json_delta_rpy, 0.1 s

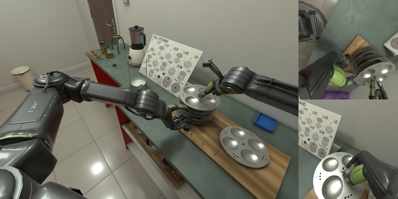R 607 -58 163, 15 38 -91, 94 -35 1, 10, tips 15 30 124, 15 64 126, 7 45 62, -10 42 56, -22 42 51. L 478 17 140, 69 -69 -20, 15 -13 98, 35, tips 15 -22 124, 21 -72 126, 4 -72 125, -12 -72 122, -27 -75 109. Base. Camera 102 30 544, 68 25 -69, 34 -94 0

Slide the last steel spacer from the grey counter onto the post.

{"right": {"position": {"x": -3.0, "y": -13.6, "z": 5.9}, "rotation": {"roll": -0.2, "pitch": -0.7, "yaw": -0.5}, "grip": 0.18, "middle": {"middle_x": 0.0, "middle_y": 0.0, "middle_z": -1.0}, "ring": {"ring_x": 0.0, "ring_y": 0.0, "ring_z": 4.0}, "little": {"little_x": 0.0, "little_y": 1.0, "little_z": 0.0}}, "left": {"position": {"x": -9.4, "y": -20.7, "z": -6.6}}}
